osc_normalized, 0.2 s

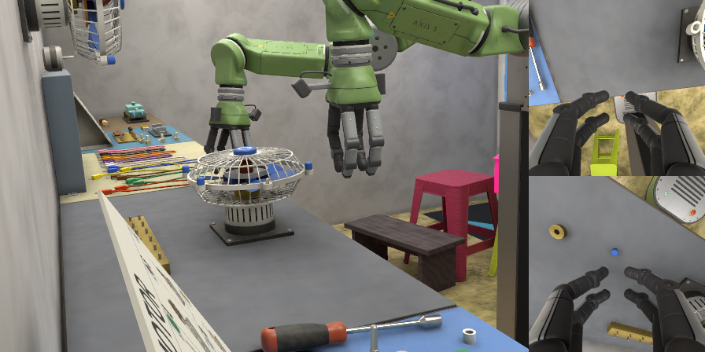R 505 -333 77, 14 9 -99, -47 88 2, 21, tips 19 -19 147, 18 18 146, -18 18 146, -18 -18 146. L 431 150 159, 0 0 -100, -15 -99 0, 22, tips 19 19 146, 18 -19 147, -18 -19 146, -18 18 147. Base. Camera 836 970 355, -30 -93 -22, -95 32 -7

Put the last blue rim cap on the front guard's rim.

[-0.022, -0.021, -0.104, -0.001, -0.014, 0.038, 0.67, 0.000, 0.000, 0.000, 0.000, 0.000, 0.000, 0.000, 0.000, 0.000, 0.000, 0.000, 0.000, 0.000, 0.000, 0.000, 0.000, 0.000, 0.000, 0.66, 0.000, 0.000, 0.000, 0.000, 0.000, 0.000, 0.000, 0.000, 0.000, 0.000, 0.000, 0.000, 0.000, 0.000, 0.000]
